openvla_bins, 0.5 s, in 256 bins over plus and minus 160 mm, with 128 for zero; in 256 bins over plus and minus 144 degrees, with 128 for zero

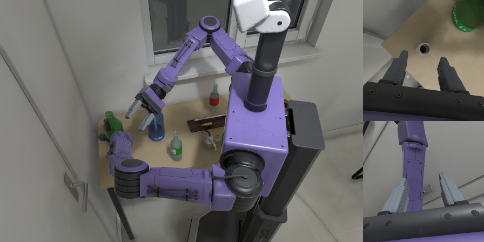R -158 2 883, -47 76 -45, -58 -65 -50, 56. L -300 177 1182, -30 46 84, 62 -57 53, 56. Base. Camera 1075, -2 -70 -72

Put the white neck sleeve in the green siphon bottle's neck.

128 128 128 128 128 128 152 117 144 162 128 128 128 152 128 128 128
